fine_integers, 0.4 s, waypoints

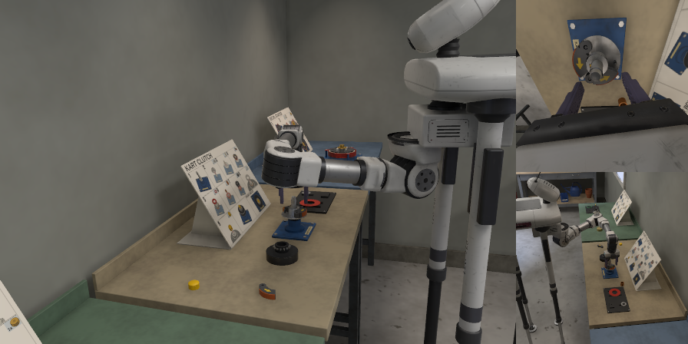R 572 -235 103, 0 -1 -100, 100 1 0, 69. Base. Camera 468 1145 584, 15 -95 -26, -99 -15 -4
57247,-23502,10319,22006,22314,-193,6942,0,0,0

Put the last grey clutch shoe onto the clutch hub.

57881,-17930,14581,23233,21019,-188,8042,19,9,1
